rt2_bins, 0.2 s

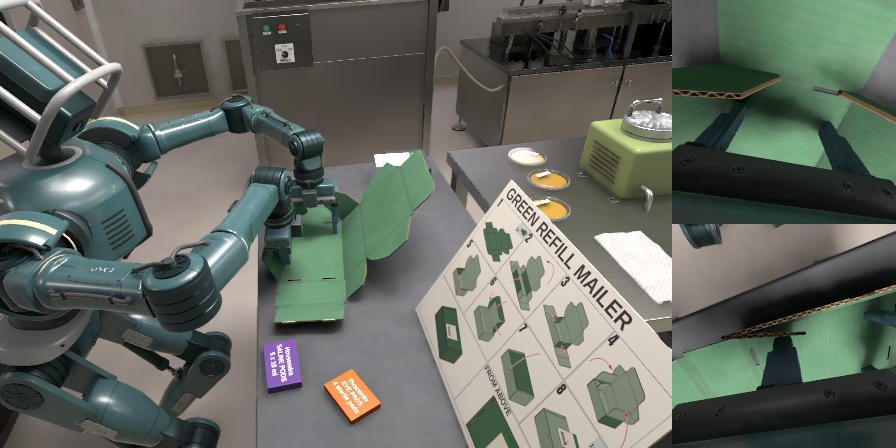R 435 -29 33, 2 21 -98, 5 98 21, 0. L 496 99 16, 0 -11 -99, 100 -5 0, 90. Base. Camera 522 -849 648, 2 84 -55, 100 -6 -5

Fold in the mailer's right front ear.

0 142 117 138 128 127 128 255 128 128 128 128 128 128 46 128 128 128
